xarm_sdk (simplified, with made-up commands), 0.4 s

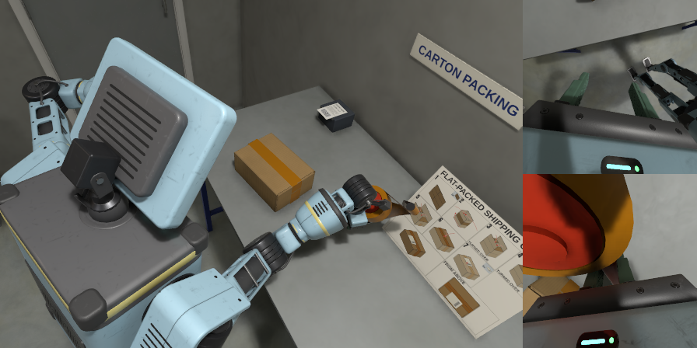R 597 -263 121, 19 3 -98, -62 -77 -15, 22. L 373 309 228, 15 -14 -98, -70 -71 0, 70. Base. Camera -60 -456 1066, 49 43 -76, 68 -73 2
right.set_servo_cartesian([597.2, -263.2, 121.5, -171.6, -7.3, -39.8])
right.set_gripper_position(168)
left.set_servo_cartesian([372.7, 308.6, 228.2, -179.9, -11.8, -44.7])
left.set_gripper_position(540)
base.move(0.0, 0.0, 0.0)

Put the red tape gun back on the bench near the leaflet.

right.set_servo_cartesian([602.5, -297.7, 115.6, -168.5, 10.7, -79.0])
right.set_gripper_position(0)
left.set_servo_cartesian([372.4, 308.8, 228.2, -179.9, -11.8, -44.7])
base.move(0.2, 0.1, 0.0)
